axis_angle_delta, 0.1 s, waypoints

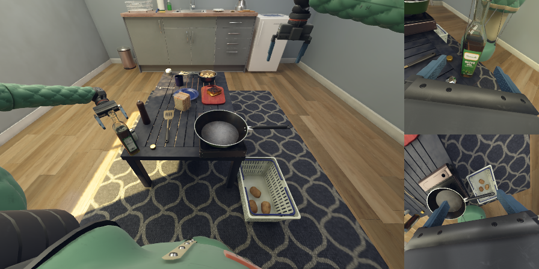R 852 -194 456, 0 0 -100, 0 -100 0, 110. L 589 596 174, -54 -75 -39, -81 59 -3, 110. Camera 129 12 655, 68 15 -71, 21 -98 0

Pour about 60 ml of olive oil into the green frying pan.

right position: 0.0 0.0 -0.1
left position: -1.5 -1.6 -2.4; rotation: -0.37 0.69 0.62 4.7
